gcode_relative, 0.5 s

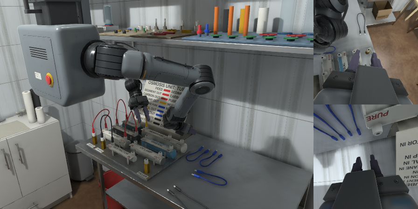R 586 -188 982, 81 -8 -57, 10 99 0, 27. L 344 -59 1104, -30 -66 -69, -91 41 0, 36. Base. Camera -455 -893 1615, 69 64 -35, 67 -74 -3

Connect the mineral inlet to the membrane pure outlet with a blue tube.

M100 (base) 0.0 -55.7 0.0
